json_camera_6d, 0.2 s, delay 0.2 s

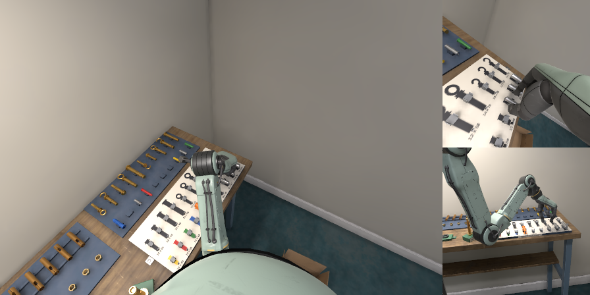R -5 112 844, -3 66 75, 51 -63 58, 14, tips 19 35 149, 20 83 152, 8 53 89, -13 48 80. Base. Camera 789, 0 -65 -76
{"arm": {"position": [-0.005, 0.112, 0.844], "rotation": [-0.862, -0.395, 0.317, 0.505, -0.635, 0.585], "gripper": 0.014, "thumb": [0.019, 0.035, 0.149], "index": [0.020, 0.083, 0.152], "middle": [0.008, 0.053, 0.089], "ring": [-0.013, 0.048, 0.080]}, "base": [0.000, 0.000, 0.000]}

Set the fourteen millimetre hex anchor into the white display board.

{"arm": {"position": [-0.078, 0.040, 0.882], "rotation": [-0.856, -0.434, 0.279, 0.512, -0.645, 0.567], "gripper": 0.012, "thumb": [0.019, 0.034, 0.149], "index": [0.021, 0.078, 0.150], "middle": [0.008, 0.053, 0.089], "ring": [-0.013, 0.049, 0.079]}, "base": [0.000, 0.000, 0.000]}
